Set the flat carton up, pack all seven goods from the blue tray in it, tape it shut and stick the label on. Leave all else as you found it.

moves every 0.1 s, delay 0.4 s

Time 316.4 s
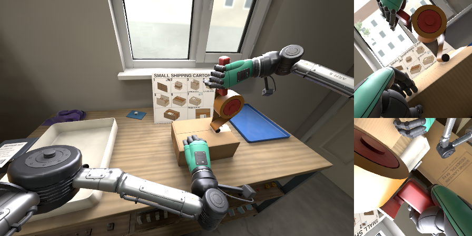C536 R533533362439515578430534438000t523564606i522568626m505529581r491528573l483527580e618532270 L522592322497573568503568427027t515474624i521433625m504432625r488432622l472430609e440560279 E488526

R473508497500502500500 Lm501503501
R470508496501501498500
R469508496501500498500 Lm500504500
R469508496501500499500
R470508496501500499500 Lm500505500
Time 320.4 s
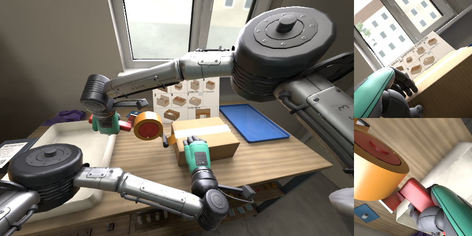C536 R443573343470540587491589456000t523567606i522570626m505531580r492527573l483526578e534507296 L522592322496573568503569427026t515474624i521433625m504433626r488432622l472430609e441559279 E488526

R512502503503502486500e493506499 Lm501507499
R508501502502502490500e495504499
Rl505499496
Rl505500495
hold
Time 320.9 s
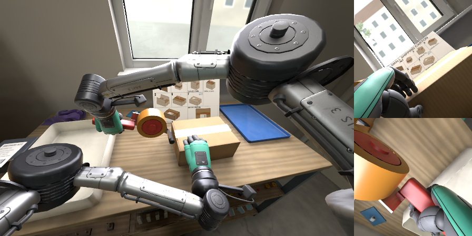C536 R448573343478540589505591460000t523567606i522570626m505531580r492527573l483525578e532510296 L523592322497573569503569427026t515474624i521433625m504432625r488432622l472430609e441559279 E488526

R503502502l506500494
R503510502e500508503
R503519502e501519506
R503523502e503522507
R503520502e500519505 Lm500509499
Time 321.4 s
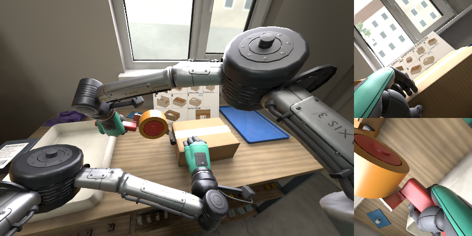C536 R449574344482540590507592461000t523567606i521570626m505531580r492527573l483525576e531512297 L523593322497573569503569427027t515474624i521432626m504432625r488432622l472430609e441559279 E488526

R503515501
hold
R503501501 Lm499508498
hold
R505499502499499498500
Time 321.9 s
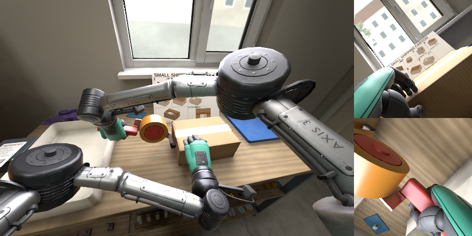C536 R449583343482540590508592461000t523567606i521570626m505531580r492527573l484525575e531520299 L523592322497573569503569427027t515474624i521433626m504432625r488432622l472430609e441559279 E488526

R511488503498499505500
R517476505497499512500
R522470506496499515500
R523470506496498516500 Lm501509498
R524472507496498516500
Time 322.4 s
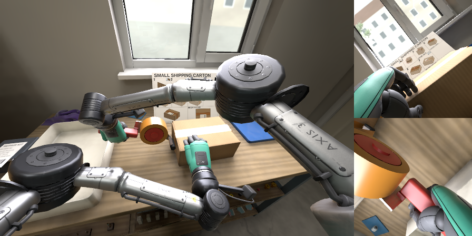C536 R449583344482540590507592460000t523567606i521570626m505531580r492527573l484525575e532520300 L523592322497573569503569427027t515474624i521433625m503432625r488432622l472430609e441559279 E488526

R525473507496499516500
R526474507495499516500
R525476507496499515500
R517485504498499508500
R507494502499499501500
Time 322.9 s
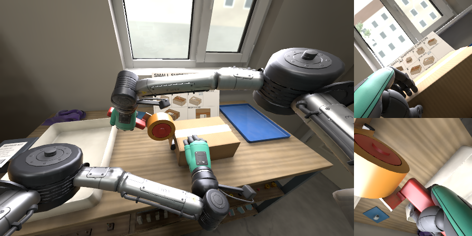C536 R458569346469538587479587455000t523567606i521570626m505531580r492527573l484525575e556517303 L523592322497573569503569427027t515474624i521433625m504432625r488432622l472430609e441559279 E488526

hold
hold
R483487497500499499500 L499498500
R470473494499499502500e475486502 L500490499
R479458494498499506500e489487499 L500482496m500508498
